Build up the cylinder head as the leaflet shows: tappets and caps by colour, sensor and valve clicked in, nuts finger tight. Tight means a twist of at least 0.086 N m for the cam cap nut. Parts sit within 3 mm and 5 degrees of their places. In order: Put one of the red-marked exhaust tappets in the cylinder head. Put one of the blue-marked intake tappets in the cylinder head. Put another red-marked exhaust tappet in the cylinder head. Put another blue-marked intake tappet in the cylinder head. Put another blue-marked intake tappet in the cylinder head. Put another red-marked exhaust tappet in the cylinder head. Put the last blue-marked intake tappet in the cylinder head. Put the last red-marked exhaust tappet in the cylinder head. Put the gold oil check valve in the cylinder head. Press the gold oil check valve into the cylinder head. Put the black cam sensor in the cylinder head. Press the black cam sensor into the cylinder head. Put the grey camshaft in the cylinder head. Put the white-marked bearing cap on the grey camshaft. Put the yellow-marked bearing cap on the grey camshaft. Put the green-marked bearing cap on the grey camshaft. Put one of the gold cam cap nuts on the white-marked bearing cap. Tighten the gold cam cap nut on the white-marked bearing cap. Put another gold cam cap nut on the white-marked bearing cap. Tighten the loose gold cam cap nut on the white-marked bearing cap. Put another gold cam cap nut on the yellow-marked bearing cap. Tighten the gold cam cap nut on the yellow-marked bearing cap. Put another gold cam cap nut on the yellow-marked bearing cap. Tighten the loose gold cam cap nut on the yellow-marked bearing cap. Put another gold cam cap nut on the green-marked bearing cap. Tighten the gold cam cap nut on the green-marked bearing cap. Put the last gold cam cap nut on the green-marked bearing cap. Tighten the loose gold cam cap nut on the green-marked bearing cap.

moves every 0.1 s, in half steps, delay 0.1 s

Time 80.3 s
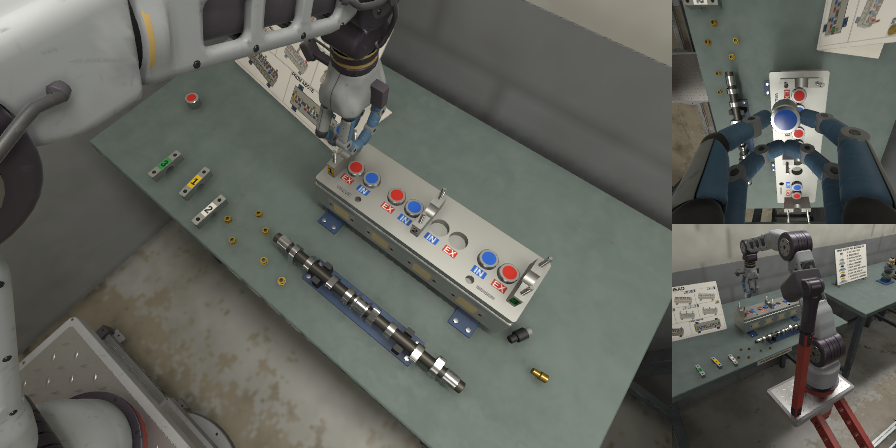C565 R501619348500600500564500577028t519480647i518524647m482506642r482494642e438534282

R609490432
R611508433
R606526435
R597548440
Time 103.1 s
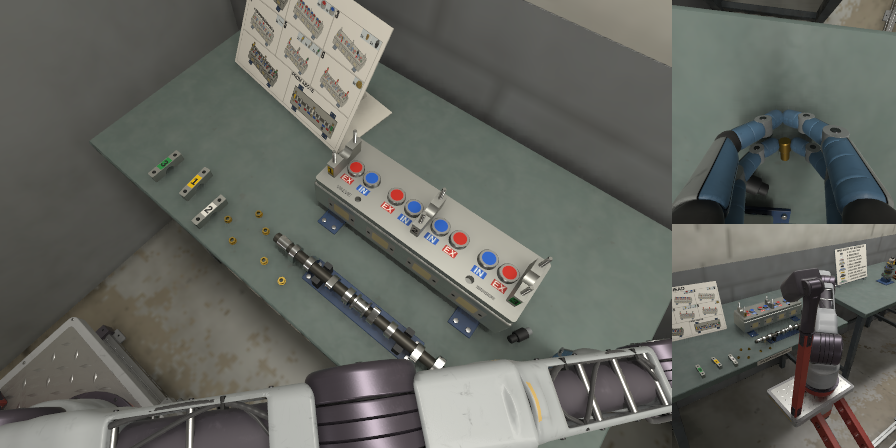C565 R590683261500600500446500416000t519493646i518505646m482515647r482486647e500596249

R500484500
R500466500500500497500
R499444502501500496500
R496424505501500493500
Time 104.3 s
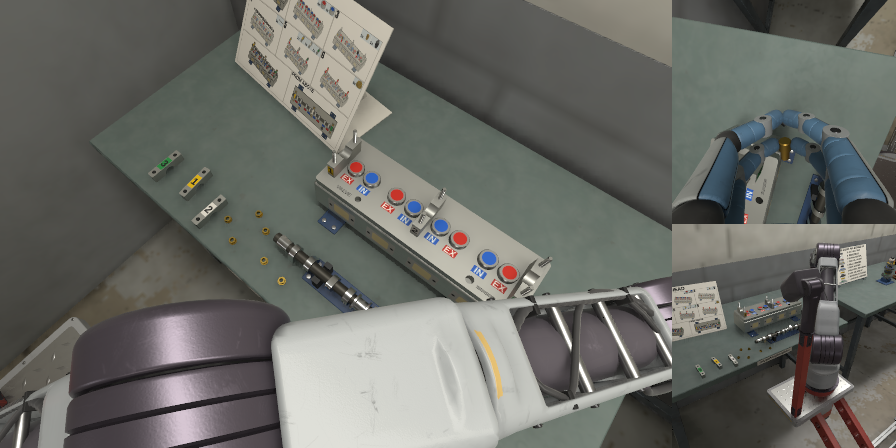C565 R577642273528596506461517410000t519493646i518505646m482515647r482487647e474548251

R421456567505476460500
R421462567506476458500
R419472568508476460500
R420476571507474461500
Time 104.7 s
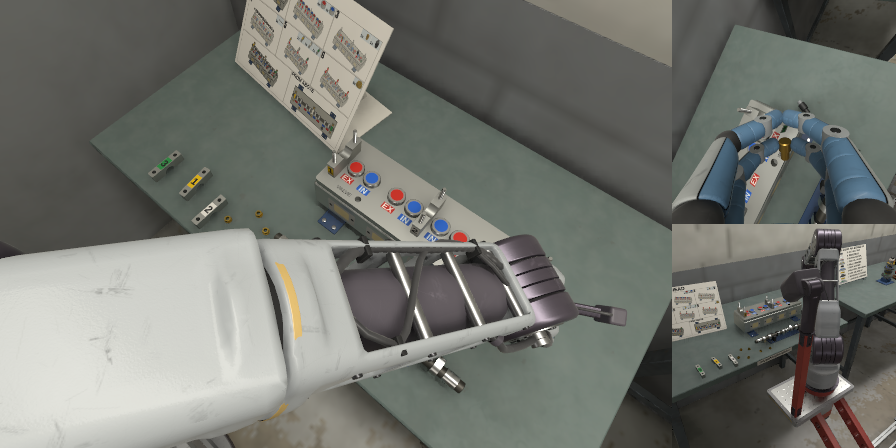C565 R561631287553583516484529406000t519493646i518505646m482515647r482487647e452530252

R421482569506474458500
R420486571508476460500
R417490577508476460500
R419494575508478460500
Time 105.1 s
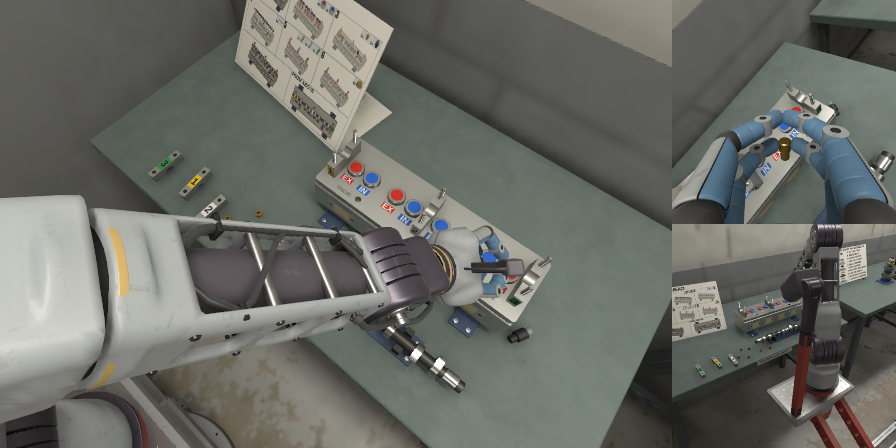C565 R545627301571563532511535407000t519493646i518505646m482515647r482487647e438523253

R421500572505480460500
R421502572502482460500
R423508574501484459500
R421514572498486459500t500502499i500497498
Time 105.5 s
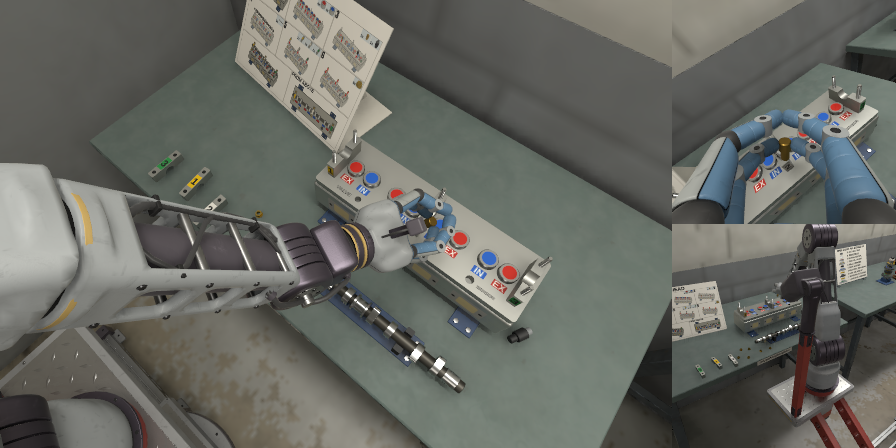C565 R528626317580539545534531411000t519493646i518505646m482515647r482487647e434523260

R421522572495488456500
R425528570492490457500
R433540567489490460500
R442548556490492465500
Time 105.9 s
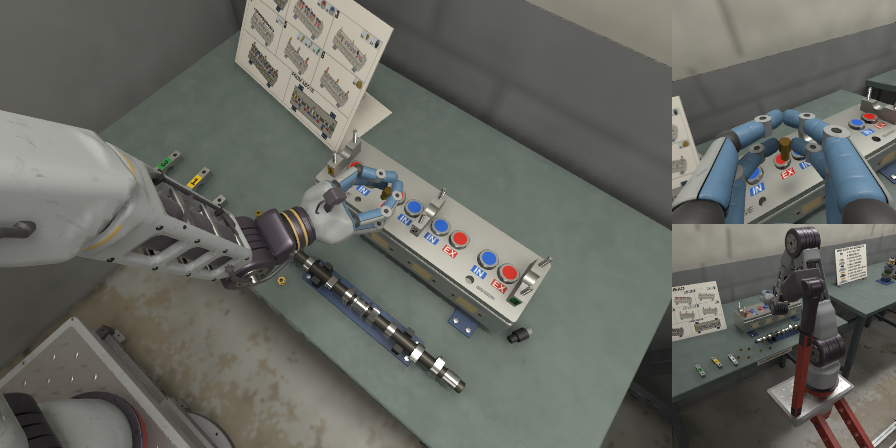C565 R511629332585516551549515414000t519493646i518506646m482515647r482487647e437531277

R458556541491494477500
R474558525490498487500i500496499
R490548512491498495500
R498534506
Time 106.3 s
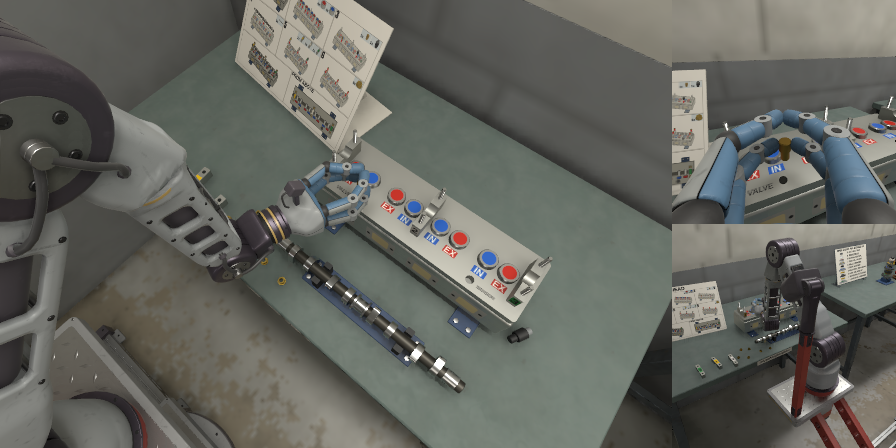C565 R502639341584504554554499416000t519493646i518506646m482515647r482487647e440544295

R500516500499500502500
hold
hold
hold
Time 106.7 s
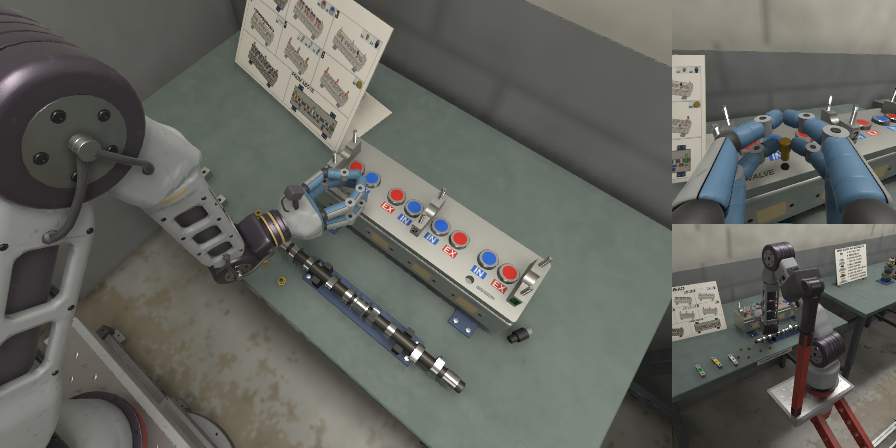C565 R501644341584506554554497416000t519493646i518506646m482515647r482487647e442547299

hold
R498506499501500496500
R495514496502500494500
R497518497
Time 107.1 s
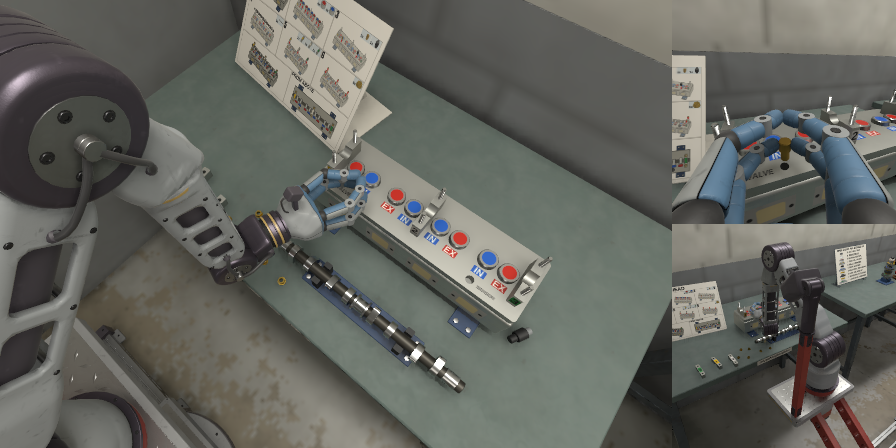C565 R501645341584504554554497416000t519493646i518506646m482515647r482487647e442548299

R497514497
R500508500
R503508503
R505506504
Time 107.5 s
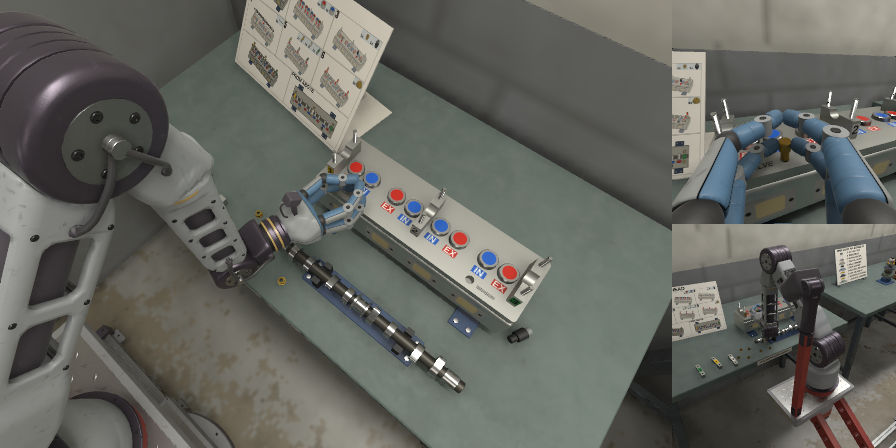C565 R501647341584503554554497416000t519493646i518506646m482515647r482487647e444551302

R503506503
R502504501
hold
R500502500
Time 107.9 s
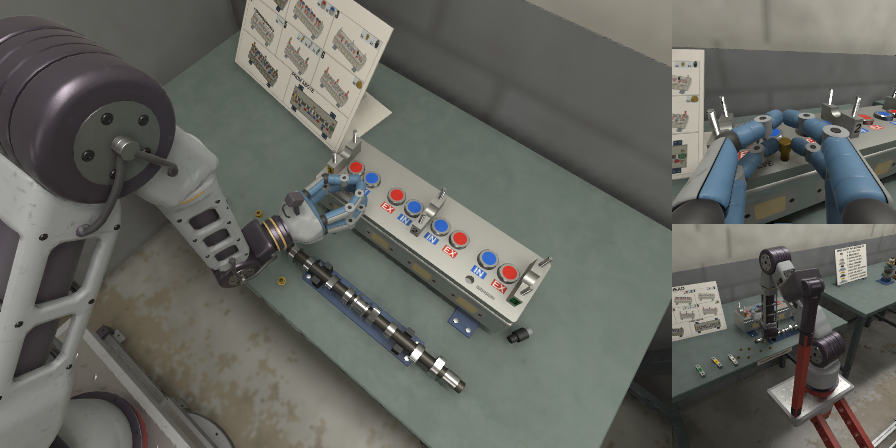C565 R501648342584503554554497416000t519493646i518506646m482515647r482487647e445553303

R498502499
hold
hold
hold
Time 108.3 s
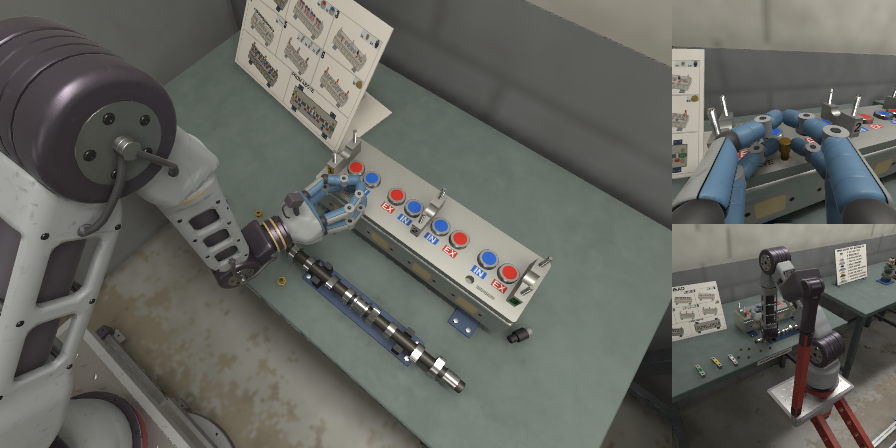C565 R501649341584503554554497416000t519493646i518506646m482515646r482486647e445553303

Rt500501499i500498498m500495498r500504498
Rt500495500i500505500m500500499r500499499
Rt500489501i500513501m500505500r500494500
Rt500487501i500515501m500507500r500493500
Rr500494500
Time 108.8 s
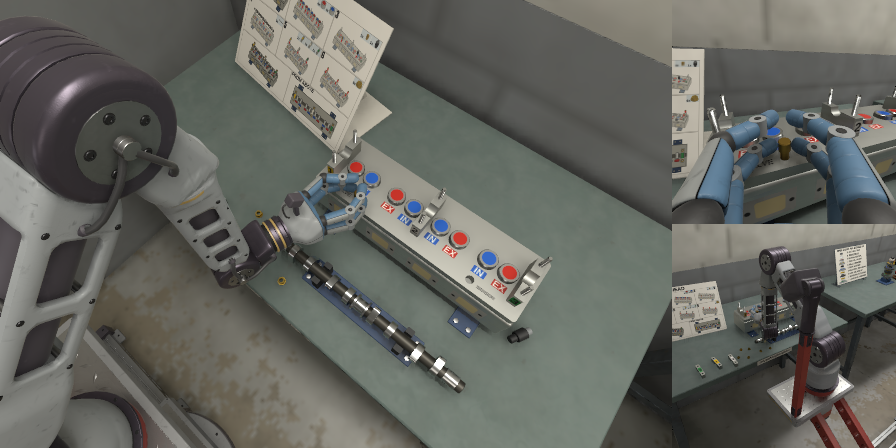C565 R501649341584503554554497416012t519485647i518513646m482517646r482483646e445553303

hold
hold
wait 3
R500492500
R500482500
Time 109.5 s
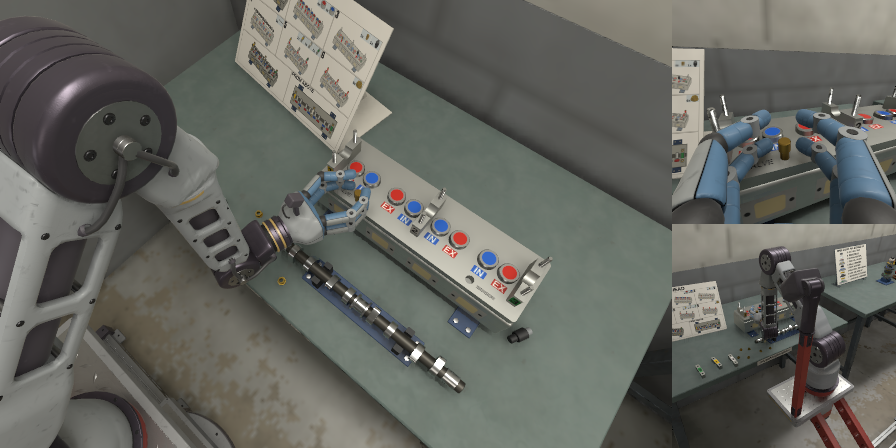C565 R501649341584503554554497416027t519478647i518521647m482522646r482478646e445553303

R501476498
R504478495
R507484488
R513490482
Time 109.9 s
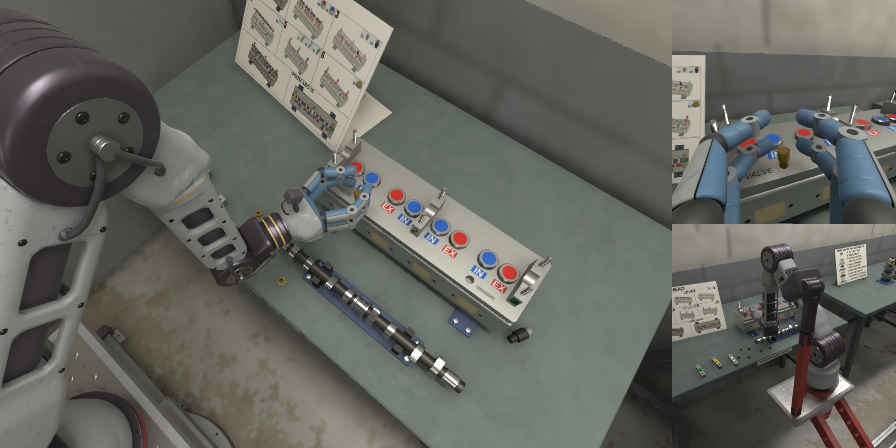C565 R501645341584503554554497416027t519478647i518521647m482522646r482478646e443549300

R514498480
R511502483
R506508490
R504510495
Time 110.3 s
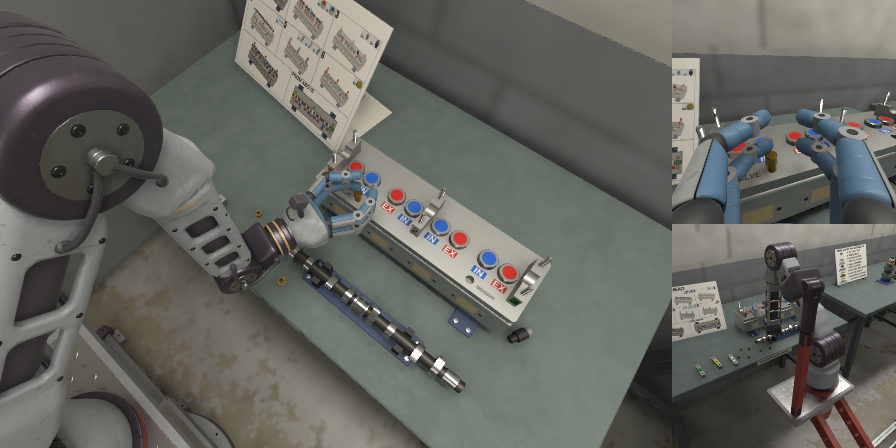C565 R504644337584503554554497416027t519478647i518521647m482522646r482478646e446548297

R500512500
R500514500
R499516502
R500518500
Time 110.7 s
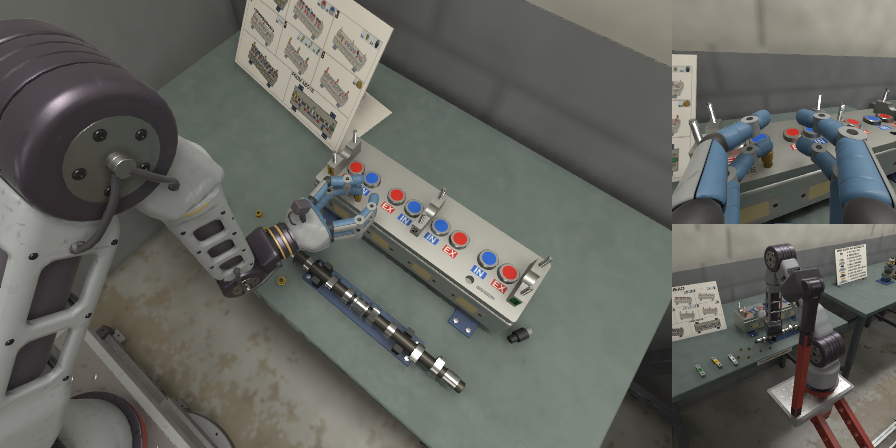C565 R504646337584503554554497416027t519478647i518521647m482522646r482478646e448550298

R500520500r500500501
R500522500
R500524500
R501526498r500501500
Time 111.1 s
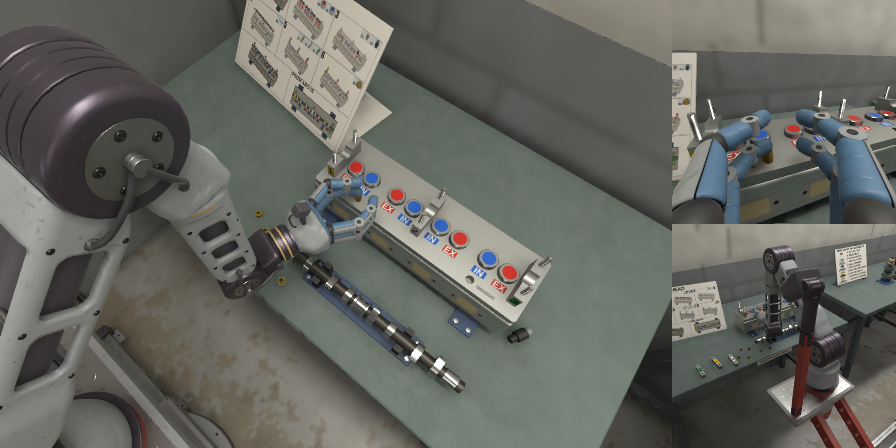C565 R504648337584502554554498416027t519478647i518521647m482522646r482478647e449553300

R501528498
R500522500
R500522500
Rr500498501
